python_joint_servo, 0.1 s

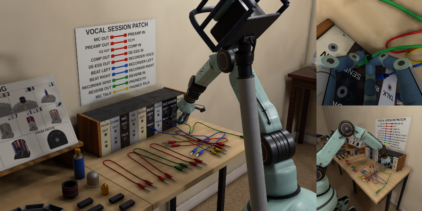R joints 22 25 93 31 28 -149, 590 -196 50, 47 0 -88, -21 97 -11, 6, tips 0 -17 145, 7 6 143, -5 5 144. Torso joints 131. Base. Camera -597 1187 782, 65 -68 -33, -72 -69 0
arm.servo_j([0.389, 0.436, 1.615, 0.536, 0.495, -2.600])
arm.gripper.move(0.006)
arm.move_thumb(0.000, -0.017, 0.145)
arm.move_index(0.007, 0.006, 0.143)
arm.move_middle(-0.005, 0.005, 0.144)
torso.move(0.131)
base.move(0.000, 0.000, 0.000)

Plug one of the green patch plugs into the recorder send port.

arm.servo_j([0.384, 0.457, 1.578, 0.518, 0.508, -2.577])
arm.gripper.move(0.013)
arm.move_thumb(0.000, 0.007, 0.131)
arm.move_index(-0.014, -0.010, 0.125)
arm.move_middle(0.017, -0.014, 0.123)
